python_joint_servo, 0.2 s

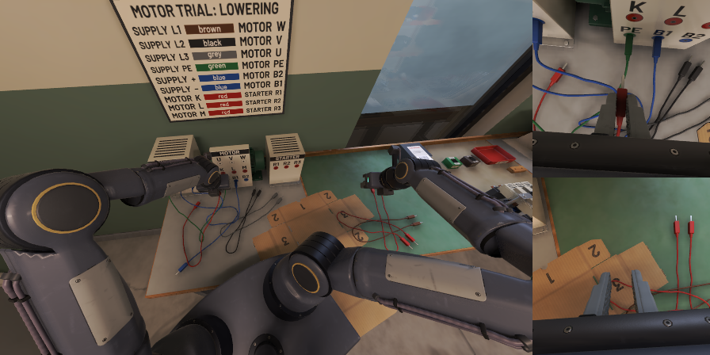R joints -10 -39 -64 120 -48 41 -6, 168 -564 215, 39 -26 -88, -56 -83 0, 24. L joints -35 49 2 93 -38 36 41, 486 -92 148, 31 -14 -94, -41 -91 0, 11. Torso joints 591. Base. Head -31 52. Camera 35 -41 749, 53 -32 -78, -52 -85 0
right.servo_j([-0.172, -0.673, -1.114, 2.090, -0.833, 0.710, -0.098])
right.gripper.move(0.024)
left.servo_j([-0.619, 0.863, 0.035, 1.625, -0.671, 0.624, 0.711])
left.gripper.move(0.011)
torso.move(0.591)
base.move(0.000, 0.000, 0.000)
head.move(-0.550, 0.899)

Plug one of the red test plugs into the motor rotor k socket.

left.servo_j([-0.660, 0.932, -0.026, 1.572, -0.768, 0.505, 0.808])
left.gripper.move(0.000)
